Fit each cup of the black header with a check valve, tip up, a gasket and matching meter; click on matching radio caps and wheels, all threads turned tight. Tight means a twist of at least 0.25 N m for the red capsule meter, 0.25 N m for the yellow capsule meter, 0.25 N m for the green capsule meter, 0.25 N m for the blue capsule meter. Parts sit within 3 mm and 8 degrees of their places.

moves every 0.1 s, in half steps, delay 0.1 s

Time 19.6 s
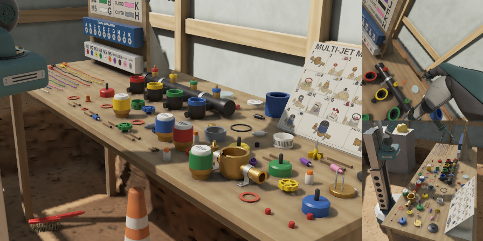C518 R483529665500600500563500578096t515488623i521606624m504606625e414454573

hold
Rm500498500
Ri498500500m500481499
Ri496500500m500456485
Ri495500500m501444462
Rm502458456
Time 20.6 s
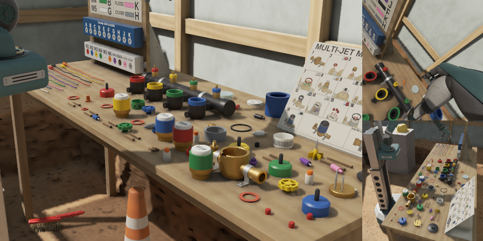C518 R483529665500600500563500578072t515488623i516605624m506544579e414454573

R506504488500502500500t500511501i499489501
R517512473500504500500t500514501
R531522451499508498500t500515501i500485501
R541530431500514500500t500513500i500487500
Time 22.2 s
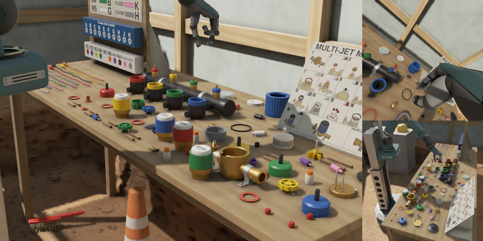C518 R520558603500600500592500539006t516531623i516561624m506544574e427455559

R564546394500524500500t501515495i502486495m500500497
R564544394499522498500t502518494i503483493m500500497
R563546393499520498500t501512496i502489496m500500497
R563546393499520498500t499489504i498513504m500500502
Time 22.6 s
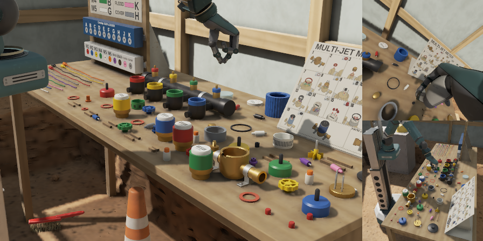C518 R533567582500600500597500524000t516541621i517551621m506543571e437460554

R561546394500520500500t499488503
R561544394500520500500t499489503
R561544394500520500500m500500502
R561546394499520498500
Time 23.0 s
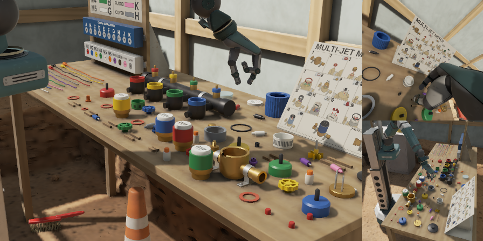C518 R546577561499600500600501510008t515530624i516563625m506543573e448468548

R561546394499518498500
R560546395499518498500
R561546394499516498500
R561546394499516498500
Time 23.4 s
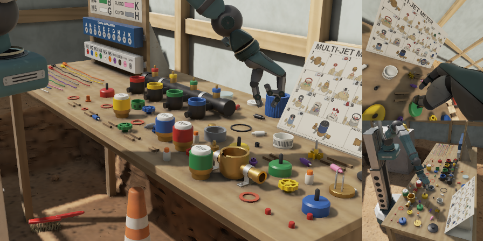C518 R558586539499600500600501496010t515529624i516564625m506543574e458479540

R563546395499516498500
R561544397499516498500
R554540407499514498500t500501500
R546534420499510498500
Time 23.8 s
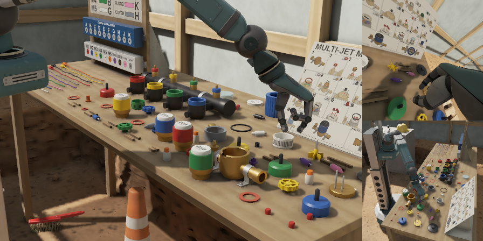C518 R570594521499600500599501487010t515529624i516564625m506543574e466496531

R534524441499508498500
R524516458
R514508478
R506504491499502498500
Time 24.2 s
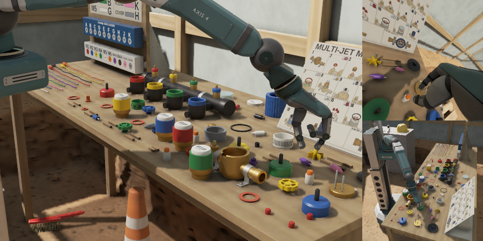C518 R578600507499600500598501481009t515530624i515564625m506543574e470510525

hold
hold
R500502500500500500500
R501514502
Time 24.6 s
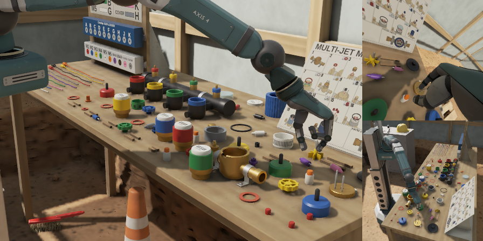C518 R578601507500600500598500480009t515530624i515564625m506543574e470511525

R504530502
R505546504
R505556504
R504552502
